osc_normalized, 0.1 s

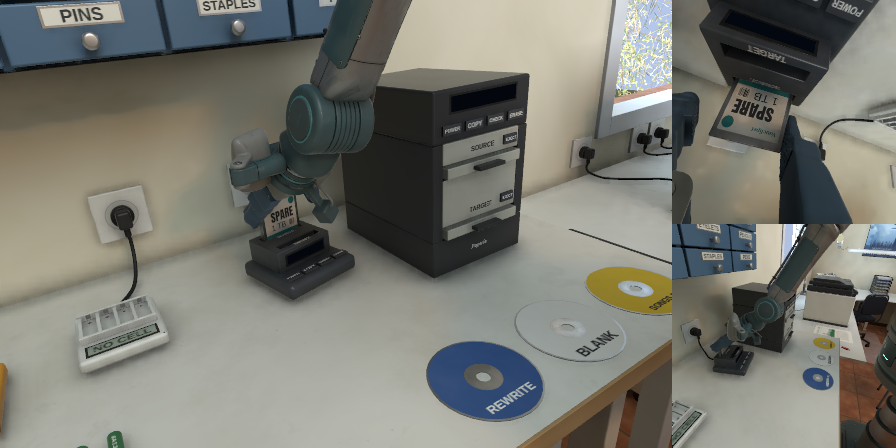R 777 267 101, 75 17 -64, -22 98 0, 90. Camera 140 475 359, 81 -44 -40, -51 -86 -9

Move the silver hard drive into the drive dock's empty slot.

[0.000, 0.000, 0.000, 0.000, 0.000, 0.000, -0.11]
